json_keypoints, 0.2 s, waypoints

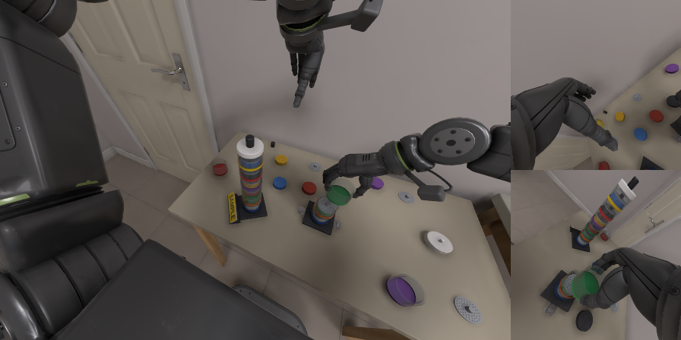R 426 -47 147, 0 -1 -100, 0 100 -1, 48, tips 13 8 105, 20 68 105, 6 69 105, -8 35 47, -18 35 43. L 483 101 332, 0 0 -100, -100 -1 0, 81, tips 13 10 103, 18 -89 104, 3 -90 105, -11 -90 102, -24 -88 86. Base. Camera 123 35 489, 59 29 -75, 44 -90 0
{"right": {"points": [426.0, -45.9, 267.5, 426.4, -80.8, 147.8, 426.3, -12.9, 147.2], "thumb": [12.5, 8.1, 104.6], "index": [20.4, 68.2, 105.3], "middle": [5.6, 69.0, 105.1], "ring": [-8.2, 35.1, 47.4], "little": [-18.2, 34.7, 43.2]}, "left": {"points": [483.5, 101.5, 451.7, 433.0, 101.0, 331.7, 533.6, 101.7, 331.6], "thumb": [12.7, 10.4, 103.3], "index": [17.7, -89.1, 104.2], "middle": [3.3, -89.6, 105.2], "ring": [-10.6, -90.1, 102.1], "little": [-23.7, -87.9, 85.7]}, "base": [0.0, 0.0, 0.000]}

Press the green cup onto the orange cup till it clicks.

{"right": {"points": [418.8, -33.6, 258.6, 418.8, -60.2, 138.6, 418.7, -7.1, 138.6], "thumb": [15.9, 49.2, 91.5], "index": [17.9, 47.1, 101.3], "middle": [5.1, 47.5, 99.0], "ring": [-8.3, 34.8, 48.0], "little": [-17.9, 34.7, 43.2]}, "left": {"points": [483.7, 101.6, 451.6, 433.2, 101.0, 331.8, 533.8, 101.7, 331.5]}, "base": [-0.1, 0.1, 0.000]}
